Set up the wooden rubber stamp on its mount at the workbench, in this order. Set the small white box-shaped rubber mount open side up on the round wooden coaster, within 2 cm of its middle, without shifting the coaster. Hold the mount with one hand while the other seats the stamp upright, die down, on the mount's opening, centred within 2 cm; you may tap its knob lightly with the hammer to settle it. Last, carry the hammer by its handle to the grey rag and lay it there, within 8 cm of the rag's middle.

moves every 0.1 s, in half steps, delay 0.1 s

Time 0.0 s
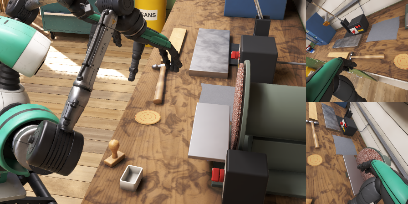C530 R500608476500600501582500557096t515488623i521606624m504606625r487607622l472604602e451621410 L458631566499600500418500443096t515512623i521394624m504394625r487393622l472396602e379611607

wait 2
Ri501500500r500489501l500498501
Ri502500500m501500500r500458494l502476507
Ri502500500m502500500r502437467l506446496
Rm502500500r503450448l507439468
Rl505462455
Rl501490466
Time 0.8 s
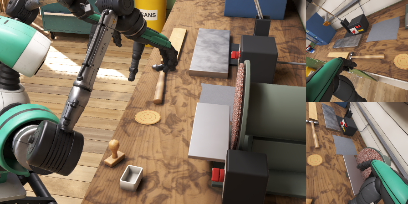C530 R500608476500600501582500557096t515488623i523605624m506606625r489543590l477549597e451621410 L458631566499600500418500443096t515512623i521394624m504394625r487393622l472396602e379611607

Rl500501484
Ri500498501r500501495
R498506498500498500500t500505501i500495501m500495500l501500497
R495516493500494500500
R490538486498486502500t500504501m500495500
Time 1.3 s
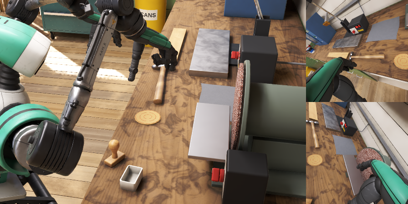C530 R500609476500600501582500557096t515489623i523603625m506605625r490540567l479539561e451621410 L458631566499600500418500443096t515512623i521394624m504394625r487393622l472396602e379611607

R485564478496478501500t500506501i500498500m500499500r500500499l500500499
R480584469494472501500t500501500i501500500m500499500
R477594464494468501500
R480582471496472501500
R485556482496480501500
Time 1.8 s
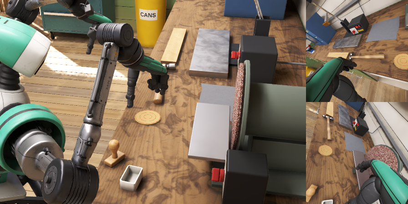C530 R496627469499600497569502572091t515494624i524600625m506601625r490540566l479539559e459644405 L458631566499600500418500443096t515512623i521394624m504394625r487393622l472396602e379611607

R490536488496486501500
R489530490496488501500e507538505 Le500500500
R492530489498488502500e495532495 L498498500
R492532487498490502500e489528492
R490540484498486502500e483538489
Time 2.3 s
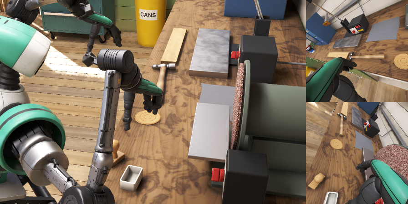C530 R493638466499600495558505582092t515494624i524600625m506601625r490540566l479539559e464660407 L458631566499600500418500443096t515512623i521394624m504394625r487393622l472396602e379611607

R483562477496478501500e472556486
R478580470493474503500e462572484
R501500496500500500500
hold
hold
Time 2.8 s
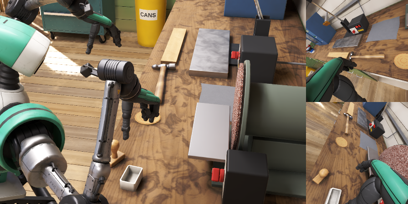C530 R491643464499600494552506585092t515494624i524600625m506601625r490540566l479539559e462665406 L458631566499600500418500443096t515512623i521394624m504394625r487393622l472396602e379611607

L503498496
hold
R502496498500500500500
R502490498
R502484498
R498482500
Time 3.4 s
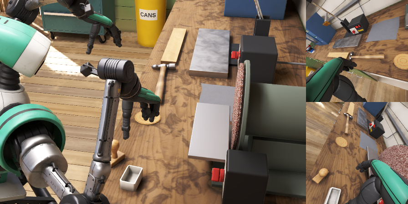C530 R492642464499600493552506585092t515494624i524600625m506601625r490540566l479539559e463664406 L458631565499600500418500443096t515512623i521394624m504394625r487393622l472396602e379611606

hold
hold
hold
hold
hold
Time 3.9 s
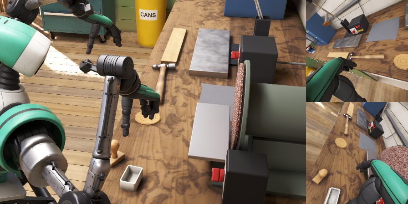C530 R491640464500600494552506585092t515494624i524600625m506601625r490540566l479539559e463661406 L458631565499600500418500443096t515512623i521394624m504394625r487393622l472396602e379611606

R498498502
R497498506498496498500
R498498512496494497500
R497498518494492497500
R494500523492488497500
R494500525491486495500
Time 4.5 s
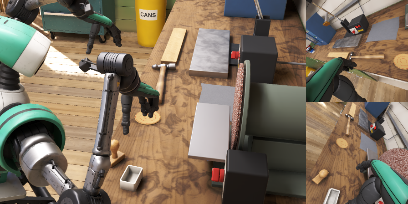C530 R491640466501600491549507587092t515494624i524600625m506601625r490540566l479539559e463659406 L458631565499600500418500443096t515512623i521394624m504394625r487393622l472396602e379611606

R494500527489486494500
R492500527487484494500
R492504525487484494500
R493506523485484494500e497472504
R491508519484486496500e494468501
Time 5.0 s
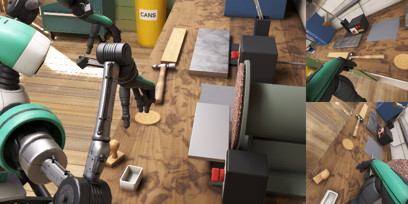C530 R489640473509597480536516592092t515494624i524600625m506601625r490540566l479539559e463650407 L458631566499600500418500443096t515512623i521394624m504394625r487393622l472396602e379611606

R492510513486488496500e473460488
R495514505488490496500e464458485
R497518495488492498500e459464480
R498520488490494501500e460472482
R500524484491496503500e458480482
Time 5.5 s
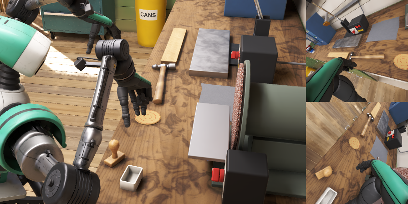C530 R488643475515594470529525592092t515494624i524600625m506601625r490540566l479539559e457642404 L458631566499600500418500443096t515512623i521394624m504394625r487393622l472396602e379611606

R502524476495498503500e453486479
R500526472499500506500e451494479
R501526468501502506500e449498478
R499530465505504507500
R499528465509504507500
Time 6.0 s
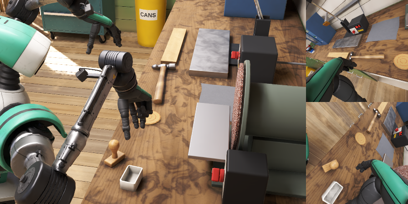C530 R489651467511594467527529592092t515494624i524600625m506601625r490540566l479539559e442639397 L458631565499600500418500443096t515512623i521394624m504394625r487393622l472396602e379611606

R499530465511504508500e450518480
R496530469511504508500e454522481
R496530473513504506500e458526484
R495528477515504506500e463526488
R495526481513504506500e467526491
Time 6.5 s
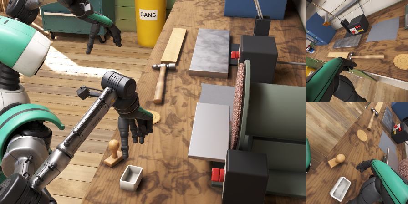C530 R488658460505597476529522593092t515494624i524600625m506601625r490540566l479539559e432644394 L458631565499600500418500443096t515512623i521394624m504394625r487393622l472396602e379611606

R496522485513502506500e473524492
R498518490512502504500e479522495
R497514491510502503500e482518495
R497510495506500501500e490514499
R498504498504500501500
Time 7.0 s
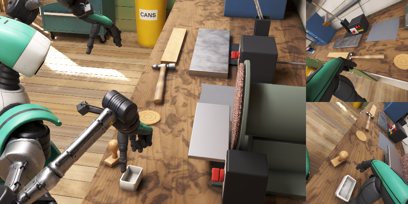C530 R487664456500599488530511595092t515494624i524600625m506601625r490540566l479539559e424651392 L458631565499600500418500443096t515512623i521394624m504394625r487393622l472396602e379611606

hold
hold
hold
R500504500t500502500i500499500
R500512498t500507501i499497500m500497500
R502526498t500503500i500498500m500498500
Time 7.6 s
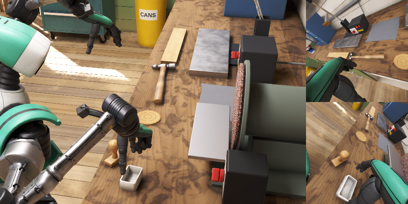C530 R487665456499599489530510595090t515495624i524600625m506600625r490540566l479539559e423651391 L458631565499600500418500443096t515512623i521394624m504394625r487393622l472396602e379611606

R503536496500502500500t500503500i500499500
R501542496t500498500i500499500m500498500
R501544496
R501538496
R501530496t500503500i500498500m500497500
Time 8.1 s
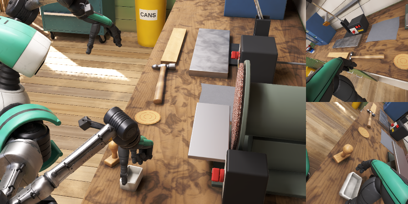C530 R487676455499599489531511594085t515496625i524597625m506597625r490540566l479539559e418652391 L458631565499600500418500443096t515512623i521394624m504394625r487393622l472396602e379611606

R500518498t500509500i500492500m500492500
R500510500t500511500i500488500m500488500
Rt500510500i500489500m500488500
Rt500498500i500488500m500488500
Rt500502500i500500501m500499500
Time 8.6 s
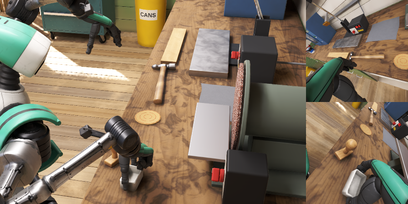C530 R487679455499599489531511594067t515505625i524587625m506587625r490540566l479539559e417652391 L458631566499600500418500443096t515512623i521394624m504394625r487393622l472396602e379611606

Rt500509500i500501500m500500499r500500499l500501499
Rt500517500i499500500m500500499r500500497l501500497
Rt501516500i500497499m500496499l501500497
Ri500493500m500492500r500500497l501500497
Rr500500497l500500498
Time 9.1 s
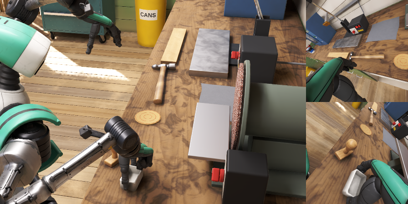C530 R487679454499599489531510594065t515507625i524587625m506587625r490540563l479539556e417652391 L458631565499600500418500443096t515512623i521394624m504394625r487393622l472396602e379611606

Rm500492499r500500497l500500498
Rr500500497l500500498
hold
Ri499494500r500501497l500501498
R500496500
R500488500
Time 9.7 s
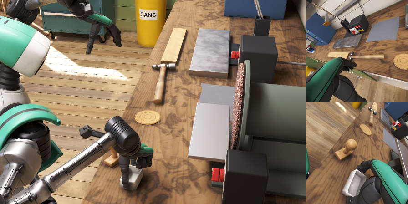C530 R487679455499599489531511594064t516507625i524586626m506586625r491541558l479540553e417652391 L458631566499600500418500443096t515512623i521394624m504394625r487393622l472396602e379611606

R499470504t500513499r499501499l500501499
R500456512500498500500
R503458533500494500500
R506466555500490500500r500501499l500501499
R509480578500488500500
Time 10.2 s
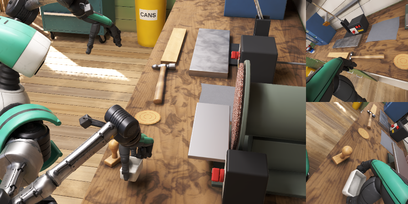C530 R488671459500599489528510595064t516507624i523586626m506586625r490542557l478541551e426650392 L458631565499600501418500443096t515512623i521394624m504394625r487393622l472396602e379611606

R510492595500486500500
R509500602500484500500
R509502602500482498500
R511500603502482498500
R513500603502482500500
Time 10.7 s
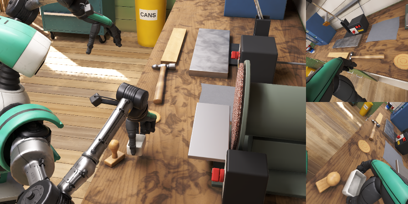C530 R491669485501599489514511598063t516507624i523586626m506586625r490542556l478542551e455652401 L458631565499600501418500443096t515512623i521394624m504394625r487393622l472396602e379611606

R511500603500484500500
R511500605500484498500e602530592
R511500605502482498500e585522596
R511498605502482498500e572516598
R509502602502482498500
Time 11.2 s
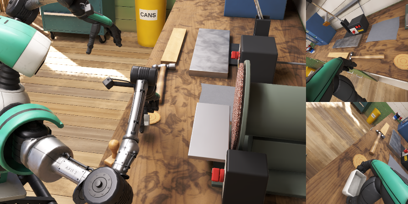C530 R494670513502599489498511599063t516507624i523586626m506586625r490542556l478542551e481659426 L458631565499600501418500443096t515512623i521394624m504394625r487393622l472396602e379611606

R510502598502484498500
R510506584502486498500
R506508566500488500500
R504510539
R503508519502498498500
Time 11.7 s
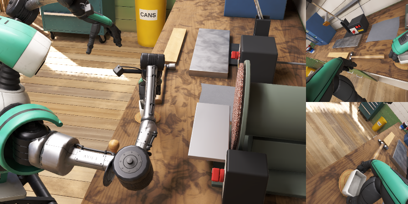C530 R496672535503599489486511598063t516507624i523586626m506586625r490542556l478542551e489661446 L458631566499600500418500443096t515512623i521394624m504394625r487393622l472396602e379611606

hold
R498500500
R498500500
hold
hold
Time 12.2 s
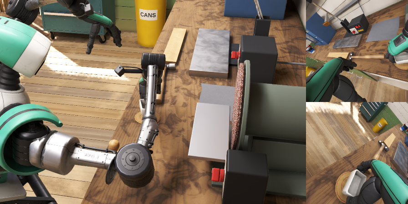C530 R497673536504599490486510598063t516507624i523586626m506586625r490542556l478542551e489661445 L458631565499600500418500443096t515512623i521394624m504394625r487393622l472396602e379611606

R500500500
R502504500
R502512500
R502516500
R500518500
R500516500
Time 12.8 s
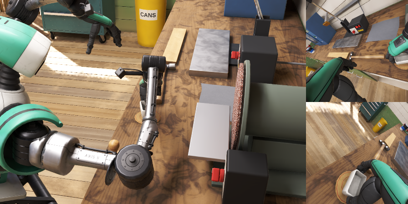C530 R497675537504599490486510598063t516507624i523586626m506586625r490542556l478542551e489662445 L458631566499600500418500443096t515512623i521394624m504394625r487393622l472396602e379611606

R500510500
R500504500t499509500i500496500m500495500r500501500
Rt500503500i500499500m500498500
Rt500499500i500501500m500501500r500499500
Rt500499500i500501500m500501500r500499500
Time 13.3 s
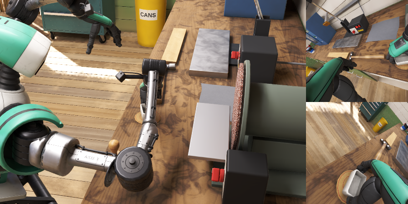C530 R497678537504599490486510598066t515506624i524587626m506587626r490543556l478542551e489663444 L458631566499600500418500443096t515512623i521394624m504394625r487393622l472396602e379611606

Rt500499500i500502500m500502500
Rt500498500i500502500m500502500
Rt500495500i500506500m500506500r500500501l500499501
Rt500493500i500507500m500507500r500498503
Rr500499506l500499504
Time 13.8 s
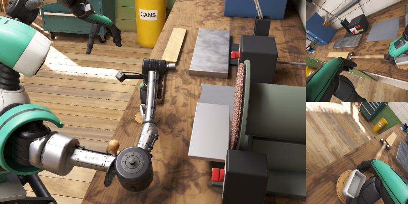C530 R497678537504599490486510598078t515500624i524593626m506593626r490541557l478541551e489663444 L458631566499600500418500443096t515512623i521394624m504394625r487393622l472396602e379611606

Rr500499504l501497505
Rr500500503l501499506
Rr500500502
Rr500500502l500501503
Rr500500502l500500502
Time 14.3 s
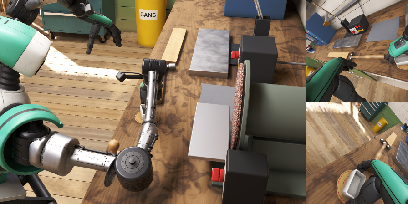C530 R497678537504599490486510598083t515497624i524595626m506595626r490540563l479540558e489663444 L458631566499600500418500443096t515512623i521394624m504394625r487393622l472396602e379611606

Rr500500502
Rr500500502
Rr500500502 Lr500502500
Li501500500m501500500r500520501l501508504
Li502500500r501552487l503537506
Li502500500m502500500r502562457l507561486
Lr502541447l506553460
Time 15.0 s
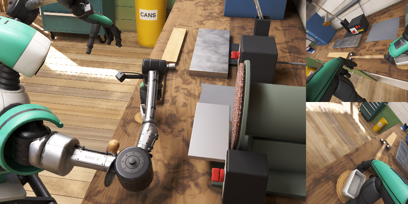C530 R497678537504599490486510598083t515497624i524595626m506595626r490540566l478539560e489663444 L458631566499600500418500443096t515512623i523395624m505394625r488447606l475436607e379611606

Ll504526456
Lr501501488l500503474
Lr500500498l500500492
Lr500500498l501500498
R500496500 Lr500499496l501500496
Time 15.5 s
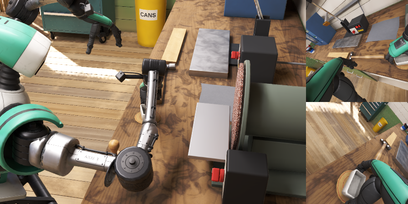C530 R497678537504599490486510598083t515497624i524595626m506595626r490540566l478539560e489663444 L458631566499600500418500443096t515512623i523394624m506394625r490460569l479462563e379611606

R498490500 Lr500500498l500499497
R498476500 Lr500500499l500500498
R498464498 Ll500500499
R499452492 L502502498498502498500
R496448483502504502500t500503500i500498500m500498500 L507506497494502497500t500497501i501506501m500503500
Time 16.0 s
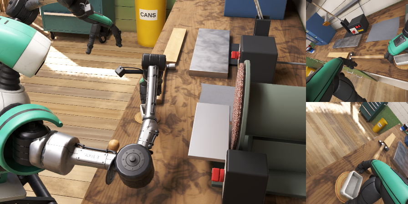C530 R497672536504599490486510598083t515497624i524595626m506595626r490540566l478539560e489662446 L458631565499600500418500443096t515512623i523394624m506394625r490460567l479461560e379611606

R489454464503508507500t500509500i500493500m500492500 L517516494487506492500t500492501i501511501m500508500
R484466445506514511500t500512500i500489500m500488500 L527526492481508489500t500488501i500514501m500512500
R478480428508518513500t500511500i500489500m500489500e468496414 L536532491476512484500t500488500i500512500m500512500
R476488418510520514500t500503500i500499500m500499500e454492400 L540536488474514482500t500489500i500504500m500511500
R473490411510520516500t500508500i500497500m500497499r500500498l501500498 L542540488472514482500t500495500i500503500m500505500
